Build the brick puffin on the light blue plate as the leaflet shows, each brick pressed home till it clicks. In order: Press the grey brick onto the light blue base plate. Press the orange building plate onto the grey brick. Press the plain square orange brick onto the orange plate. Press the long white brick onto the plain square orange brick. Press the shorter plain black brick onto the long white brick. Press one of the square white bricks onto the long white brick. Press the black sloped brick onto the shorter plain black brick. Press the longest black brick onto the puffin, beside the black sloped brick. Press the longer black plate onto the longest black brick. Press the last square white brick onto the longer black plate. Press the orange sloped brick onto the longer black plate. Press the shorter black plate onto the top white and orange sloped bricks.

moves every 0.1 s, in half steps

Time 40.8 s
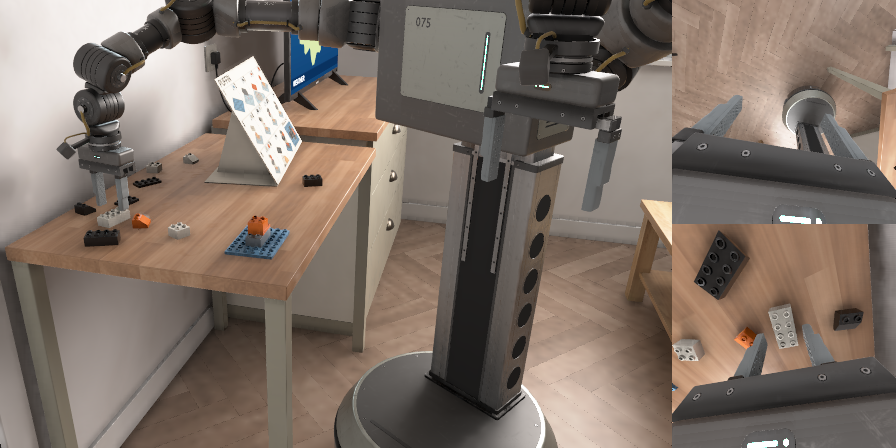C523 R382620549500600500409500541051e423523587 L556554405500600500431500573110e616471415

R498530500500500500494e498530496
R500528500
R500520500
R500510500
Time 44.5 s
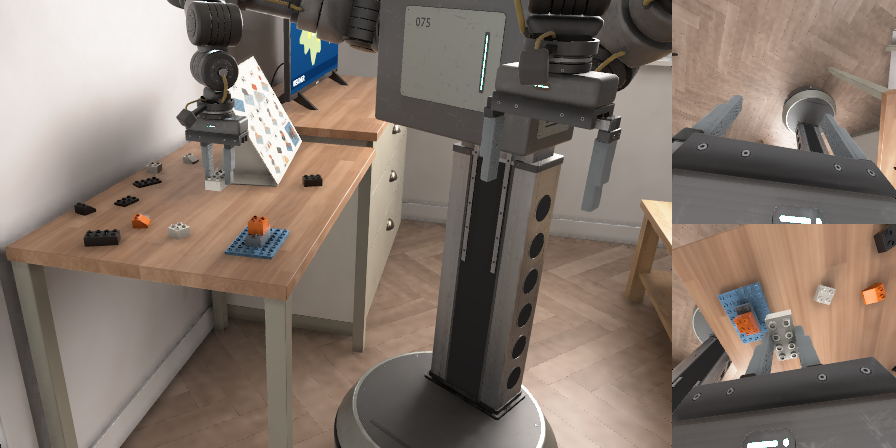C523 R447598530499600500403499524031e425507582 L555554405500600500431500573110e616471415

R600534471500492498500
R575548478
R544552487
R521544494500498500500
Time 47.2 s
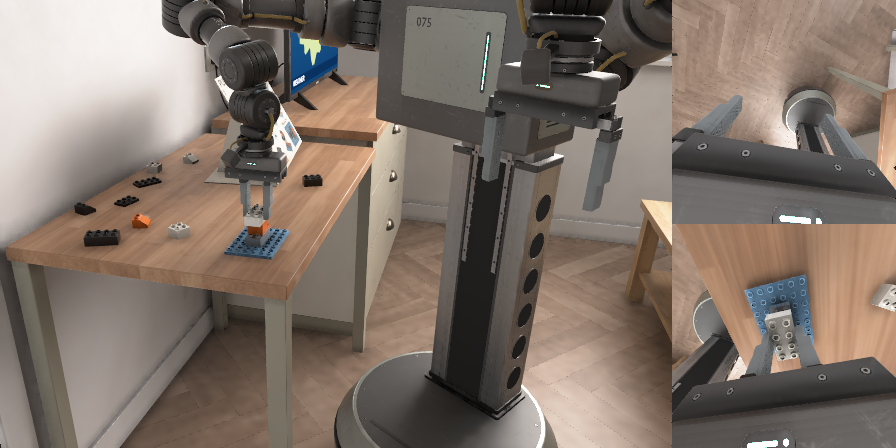C523 R463614525499600500402499519031e426518564 L556554405500600500431500573110e616471415

R500506502
R500504500
R500502500
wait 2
R500502500500500498516
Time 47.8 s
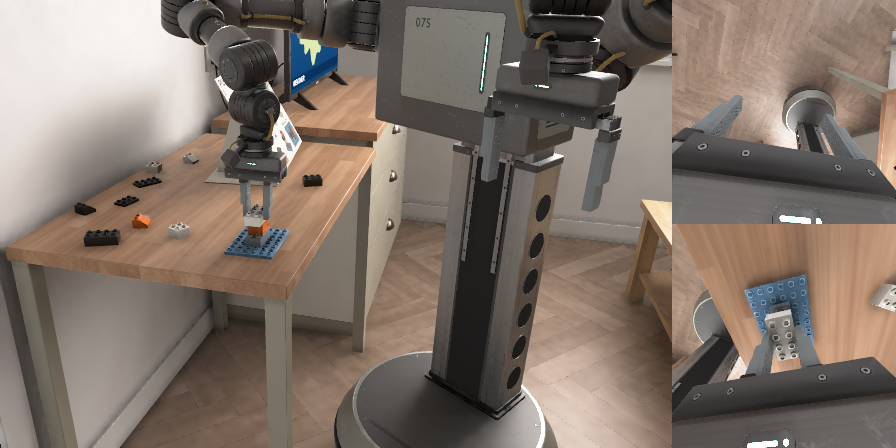C523 R463614525499600500402499519031e426518564 L555554405500600500431500573110e616471415

hold
hold
hold
R502498500
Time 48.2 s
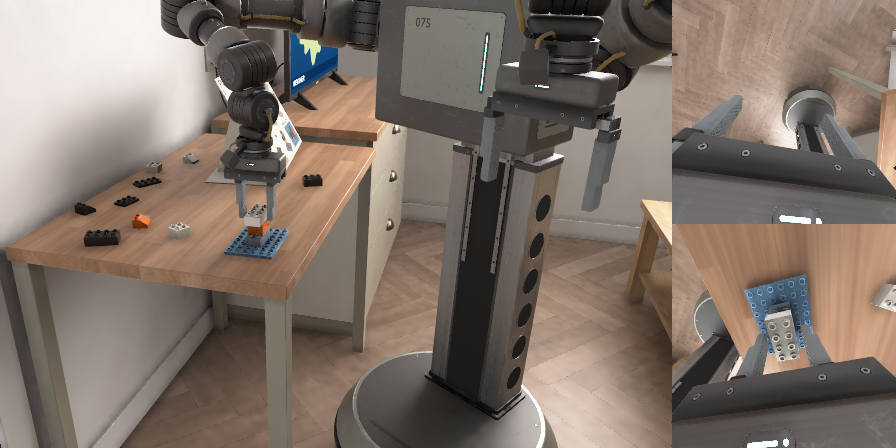C523 R463614525500600500402500520047e426518565 L555554405500600500431500573110e616471415

R502488500
R500476502500500500504
R498456502500504500500
R498442504500508500500
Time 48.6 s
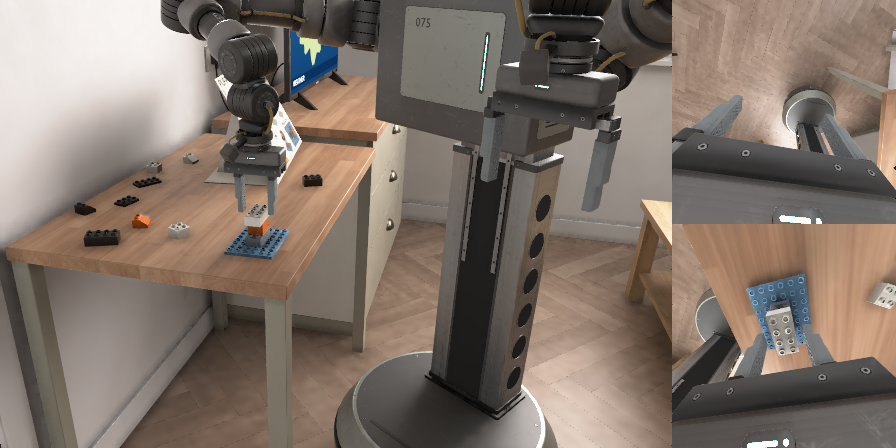C523 R463610525500600500402500520051e426515566 L555554405500600500431500573110e616471415

R494444513500518500500
R489454527500526500500e499460540
R486468533500528500500
R487476529500524500500
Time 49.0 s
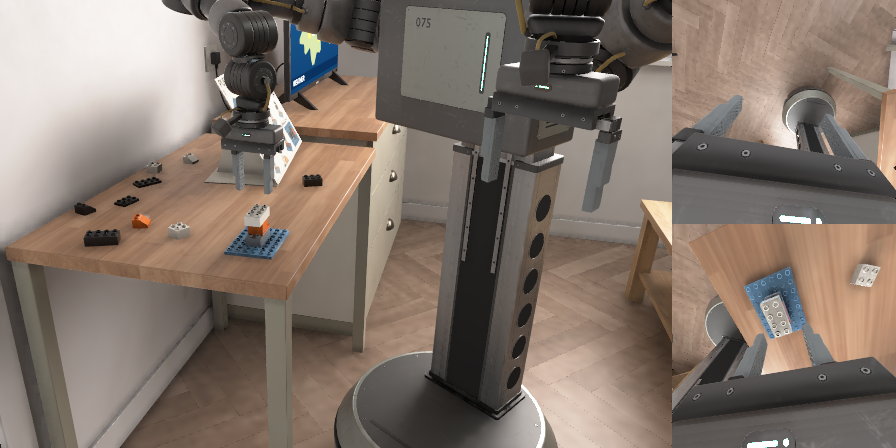C523 R461600529500600500406500534051e426507573 L556555405500600500431500573110e616471415

R492484521
R495490511500506500500
R498496504500502500500
hold
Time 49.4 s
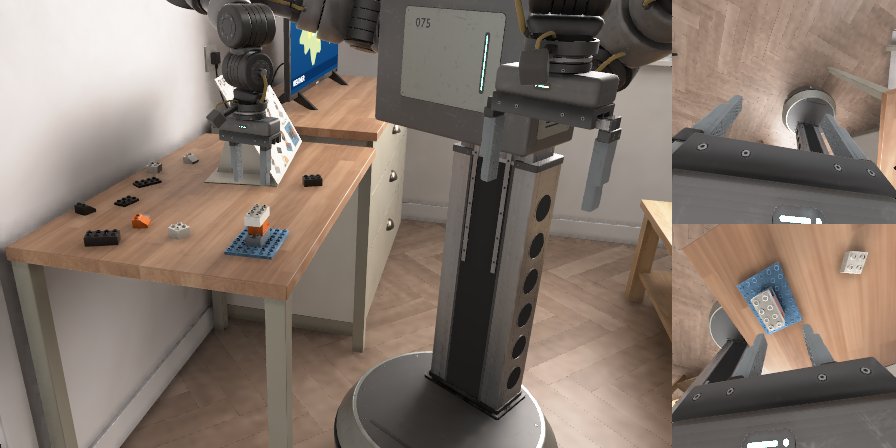C523 R460598532500600500408500540051e426506577 L555554405500600500431500573110e616471415

hold
B497500496
B488500484
R502498502 B474501466
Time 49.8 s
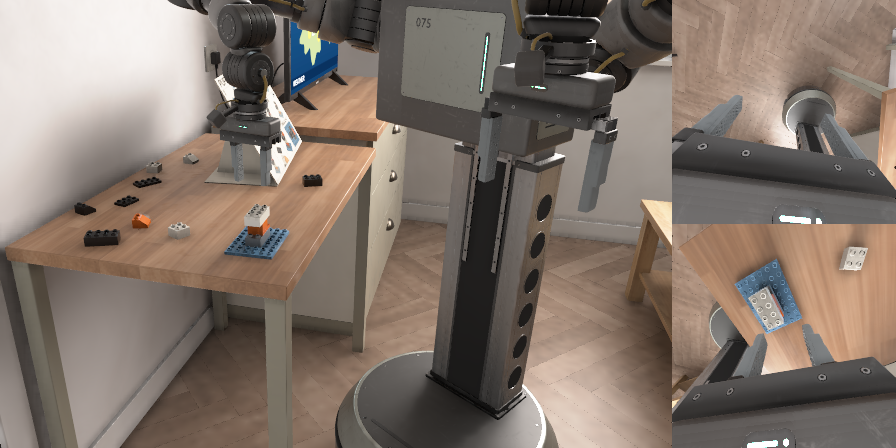C523 R460598534500600500409500542051e428506580 L554555406500600500433500574110e615471416

R503496508 L501496508 B462502449
B453503438
B450503434
R502500502 L500498500 B450503435
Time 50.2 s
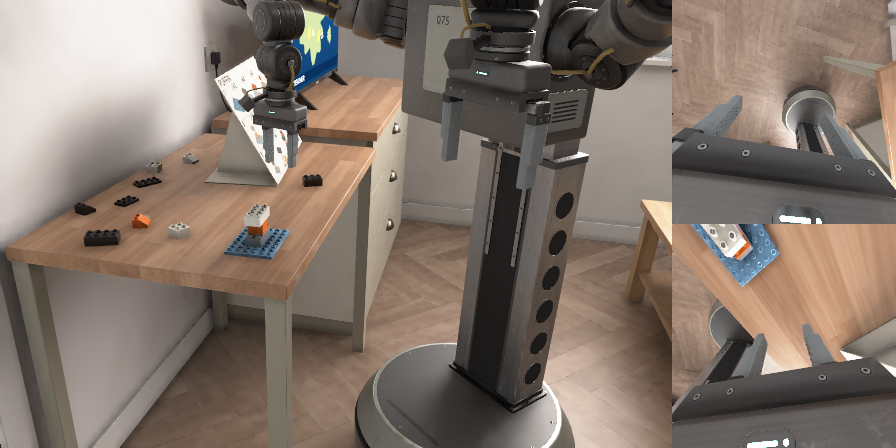C523 R474598567500600500418500557051e449506617 L544554425500600500446500584110e605471422

B454503440
B461502450
L500502498 B472501465
R497500496 B486500483
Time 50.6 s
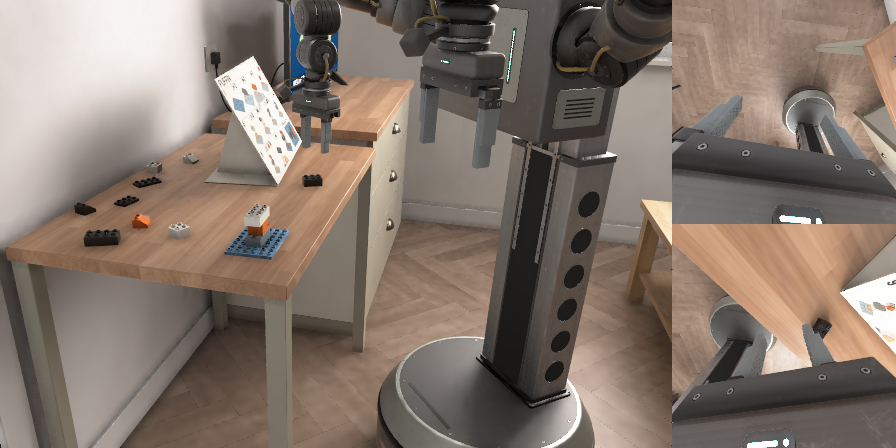C523 R491598593500600499427500568051e473506646 L539554441500600500460500591110e598471430

L498504492
R494502491
L499504494
hold
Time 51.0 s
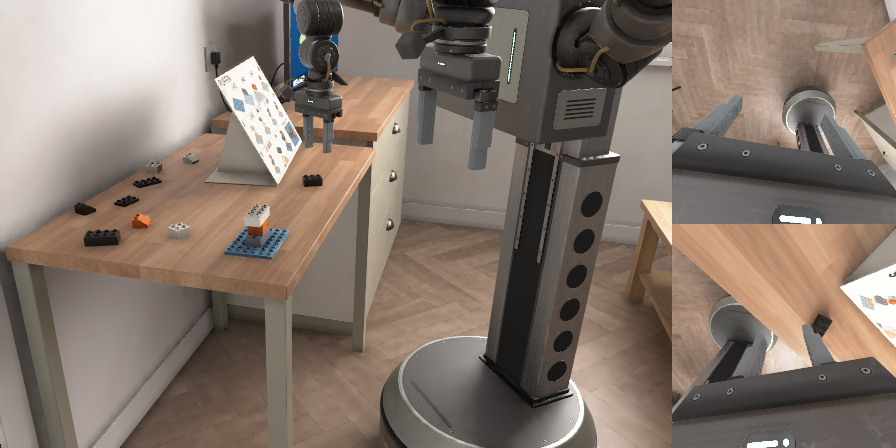C523 R491598593500600500428500569051e475506647 L538555441500600500460500592110e598471430

hold
hold
hold
R497506507500502500500
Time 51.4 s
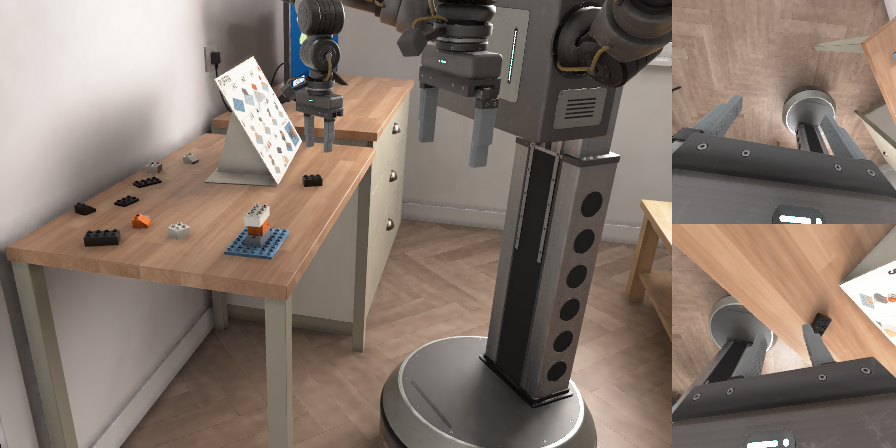C523 R492598594500600500428500569051e475506647 L538554442500600500460500592110e598471430

R498514517500506500500
R498524535500518500500
R497530546500530500500
R494534553500538500500
